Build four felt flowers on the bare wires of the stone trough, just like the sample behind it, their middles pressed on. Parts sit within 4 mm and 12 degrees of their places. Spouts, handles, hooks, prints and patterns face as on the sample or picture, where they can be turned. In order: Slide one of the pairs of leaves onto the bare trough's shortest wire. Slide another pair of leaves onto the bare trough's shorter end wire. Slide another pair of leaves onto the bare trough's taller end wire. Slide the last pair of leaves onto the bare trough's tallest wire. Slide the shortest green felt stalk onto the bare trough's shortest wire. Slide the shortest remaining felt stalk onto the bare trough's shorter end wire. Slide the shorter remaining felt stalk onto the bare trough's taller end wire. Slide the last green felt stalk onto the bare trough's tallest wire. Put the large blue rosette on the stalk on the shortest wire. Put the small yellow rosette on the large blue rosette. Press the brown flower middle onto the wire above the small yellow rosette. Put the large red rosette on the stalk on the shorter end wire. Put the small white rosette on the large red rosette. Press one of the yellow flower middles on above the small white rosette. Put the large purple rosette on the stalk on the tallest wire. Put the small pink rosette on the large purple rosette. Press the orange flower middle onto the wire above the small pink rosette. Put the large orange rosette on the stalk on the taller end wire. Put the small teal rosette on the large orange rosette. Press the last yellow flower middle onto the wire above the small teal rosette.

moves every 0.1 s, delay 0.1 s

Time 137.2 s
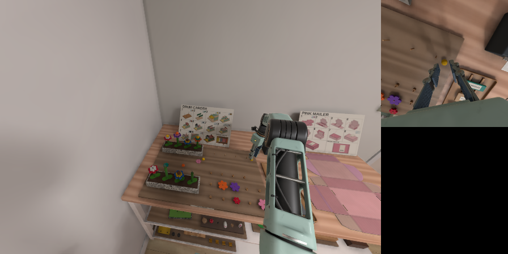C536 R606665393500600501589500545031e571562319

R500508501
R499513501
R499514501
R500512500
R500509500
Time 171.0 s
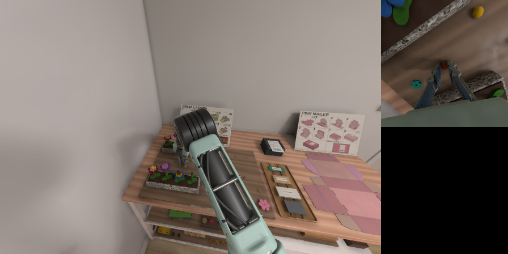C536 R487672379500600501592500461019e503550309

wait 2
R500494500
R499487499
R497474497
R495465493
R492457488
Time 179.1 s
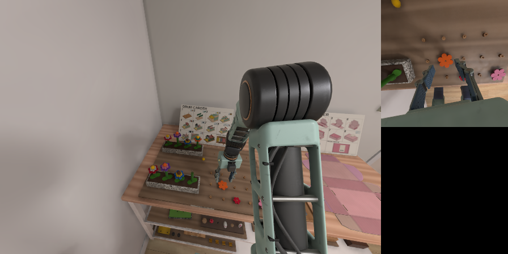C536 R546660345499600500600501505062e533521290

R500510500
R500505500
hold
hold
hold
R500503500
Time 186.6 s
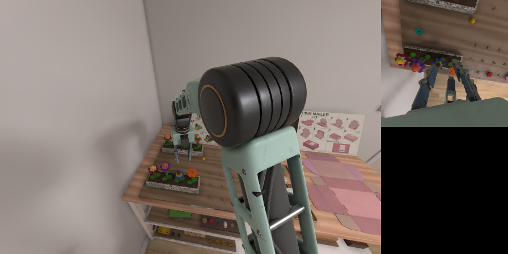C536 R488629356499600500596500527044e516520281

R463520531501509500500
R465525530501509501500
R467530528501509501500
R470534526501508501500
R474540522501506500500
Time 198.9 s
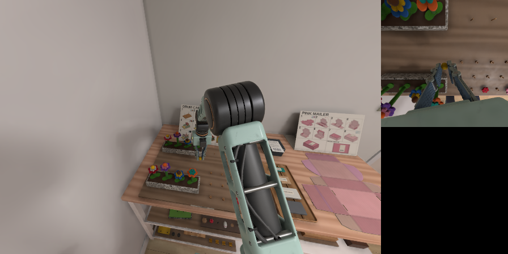C536 R513646372500600502599500513019e520529297

R482472458e499475461
R482475459e503478463
R485481465e504484469
R488489473
R492498483
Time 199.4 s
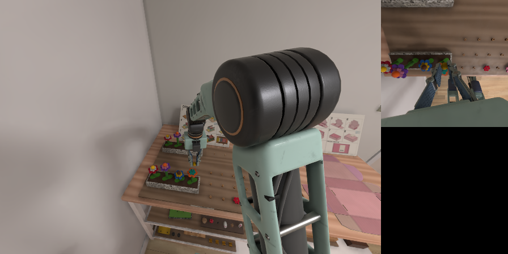C536 R504632350500600502599500513019e521515276

R496505491
R499507497
R500505500
hold
hold
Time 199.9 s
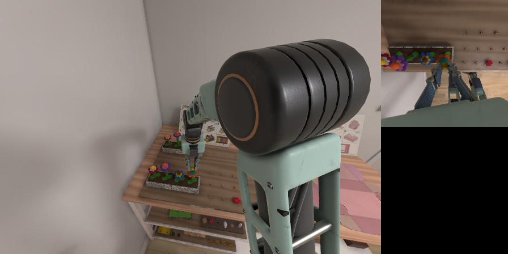C536 R502633345500600500599500513019e521514273

R500500500
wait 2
R499502500
R499505501
R500506500
R501505500
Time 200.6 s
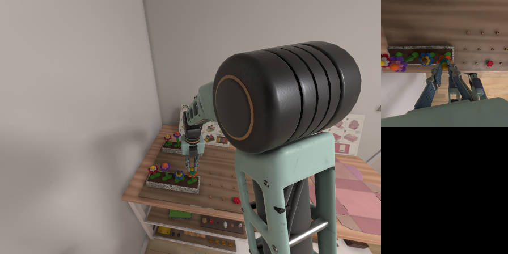C536 R502634345500600501599500513019e521515274

R501505500
R500505500
hold
R500501500
hold
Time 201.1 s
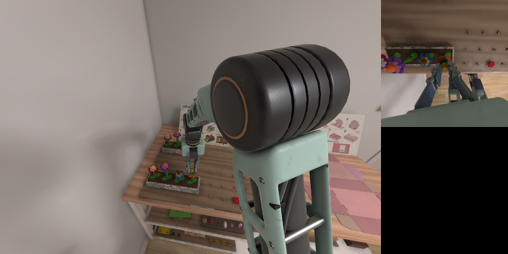C536 R502637345500600501599500513019e520515275

hold
R500502500
R500505500
R500506500
R500506500
R500506500
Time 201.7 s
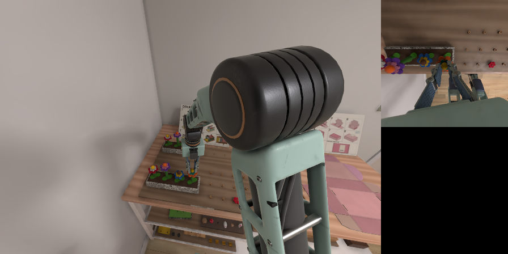C536 R502638345500600501599500513019e520516276

hold
hold
R500504500
R500502500
R500501500
R500499500
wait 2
R500499500500500500511
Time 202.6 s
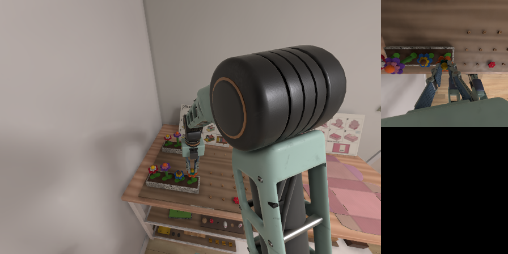C536 R502638345500600501599500513019e520515275

hold
hold
hold
hold
hold
R500494500
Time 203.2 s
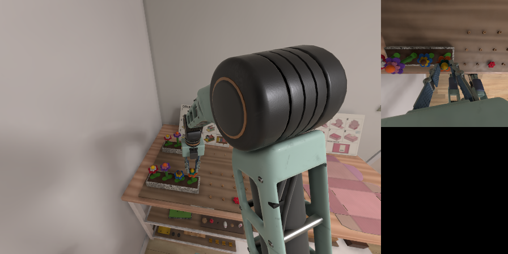C536 R502637345500600501599500513030e520515275

R500486500
R499474499
R499465496500500500540
R498460488500500500540
R497461478500500500540
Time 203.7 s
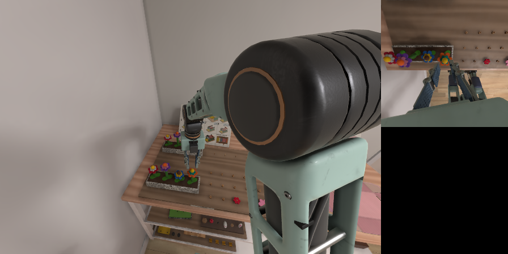C536 R502625343500600501599500513033e523513270

R495471469500500500540
R495482465499500500540
R495491470499500500540
R496496479499500500527
R497499488
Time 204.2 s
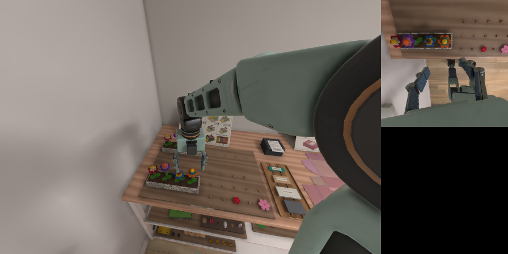C536 R499613328499600501599500512099e533507254

R499500494
hold
hold
R500501500
hold
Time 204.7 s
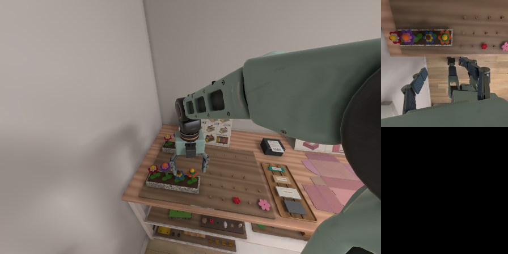C536 R499613325499600501599500512105e534507252

hold
hold
hold
hold
hold
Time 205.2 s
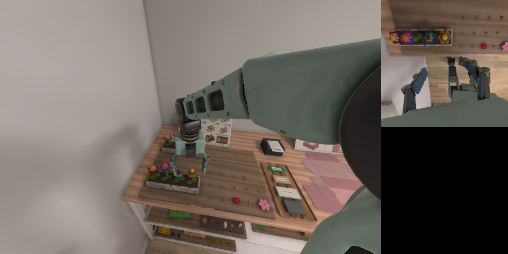C536 R499613325499600500599501512105e534507252

hold
hold
hold
hold
hold
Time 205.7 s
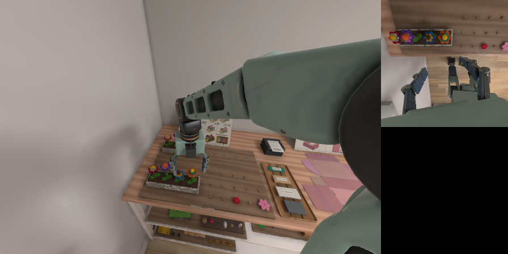C536 R499613325499600500599501512105e534507252

done
